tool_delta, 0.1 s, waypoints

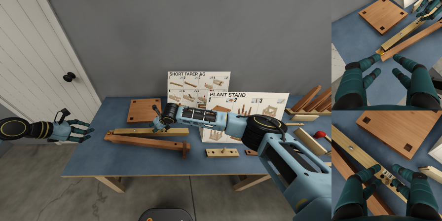R -50 536 408, -33 87 37, 76 1 65, 23, tips 19 -19 131, 19 19 131, -19 19 131, -19 -20 131. L -368 443 306, 41 76 50, 77 0 -64, 25, tips 18 21 131, 19 -21 131, -19 -21 131, -19 21 131. Base. Head 0 45. Camera 617, 0 71 70, 100 0 0

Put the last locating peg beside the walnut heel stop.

R500514448500500500501t500499500i500501500m500500500r500499500 L500500500500500500499t500500500i500499500m500500500r500500500 B500501500 E499500
